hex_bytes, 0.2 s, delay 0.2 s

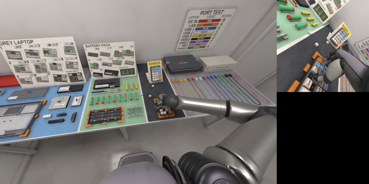R 155 574 345, 0 100 0, -7 0 100, 15, tips 14 21 91, 13 61 93, 6 37 62, -8 34 56. Base. Head -8 52. Camera 621, 0 79 62, 100 0 0

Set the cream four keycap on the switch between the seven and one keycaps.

8FA9E18AF8087F8819D17800800800800800800800800800800800800800800800800800
